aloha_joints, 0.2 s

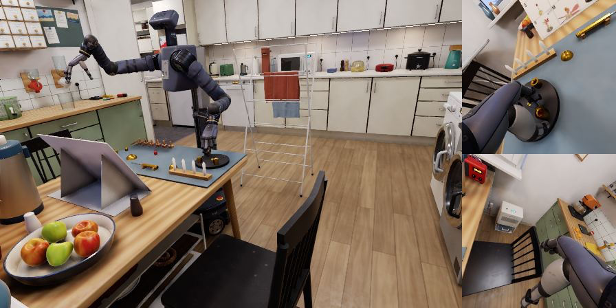R joints 85 19 -57 90 49 -103 55, 607 -60 1187, 0 0 -100, 100 0 0, 96, tips 15 -12 123, 21 106 124, 4 106 125, -13 107 122, -28 104 102. L joints -41 5 60 116 41 -58 -6, 151 569 800, 0 0 -100, -73 -68 0, 32, tips 15 -24 124, 24 -70 126, 6 -72 125, -10 -41 63, -21 -39 56. Torso joints 739. Base. Camera 719 1753 1270, -48 -80 -35, -84 53 -7
[-0.712, 0.092, 1.045, 2.017, 0.710, -1.013, -0.102, 0.34, 0.015, -0.024, 0.124, 0.024, -0.070, 0.126, 0.006, -0.072, 0.125, -0.010, -0.041, 0.063, -0.021, -0.039, 0.056, 1.483, 0.327, -0.993, 1.575, 0.863, -1.802, 0.955, 1.00, 0.015, -0.012, 0.123, 0.021, 0.106, 0.124, 0.004, 0.106, 0.125, -0.013, 0.107, 0.122, -0.028, 0.104, 0.102, 0.739, 0.000, 0.000, 0.000]

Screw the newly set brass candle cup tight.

[-0.500, -0.033, 1.052, 2.103, 0.208, -1.187, 0.351, 0.33, 0.015, -0.024, 0.124, 0.024, -0.070, 0.126, 0.006, -0.071, 0.125, -0.010, -0.041, 0.064, -0.021, -0.039, 0.057, 1.481, 0.326, -0.995, 1.576, 0.862, -1.801, 0.957, 1.00, 0.015, -0.012, 0.123, 0.021, 0.106, 0.124, 0.004, 0.106, 0.125, -0.013, 0.107, 0.122, -0.028, 0.104, 0.102, 0.740, 0.000, 0.000, 0.000]
